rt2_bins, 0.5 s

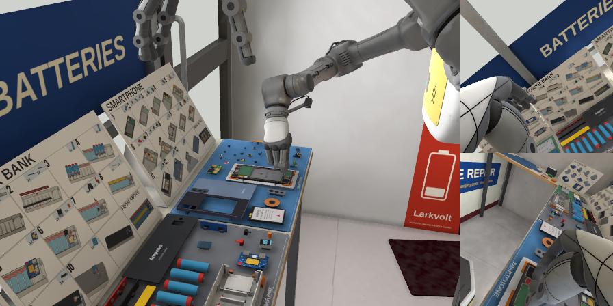R 452 -61 893, -17 4 -98, 0 100 4, 0, tips 18 41 123, 19 60 124, 7 48 73, -11 44 65. L 483 506 1346, 0 0 -100, -100 0 0, 104, tips 9 10 133, 25 -112 135, 6 -113 135, -11 -113 131. Base. Camera 299 1016 1464, 25 -87 -43, -96 -27 -1

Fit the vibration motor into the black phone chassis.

0 124 131 125 128 128 128 255 128 128 128 128 128 128 128 128 128 128 128 128 128 128 128 128 128 128 0 128 128 128 128 128 128 128 128 128 128 128 128 128 128 128
